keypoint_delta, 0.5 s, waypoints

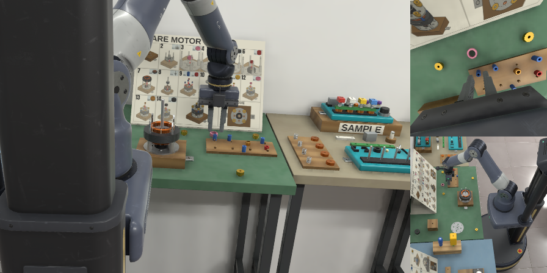R 63 442 1136, 0 100 1, 100 0 2, 23. Base. Camera 491, 3 38 92, 100 -7 0

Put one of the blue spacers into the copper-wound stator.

R500517500500500499500500499 B499500500
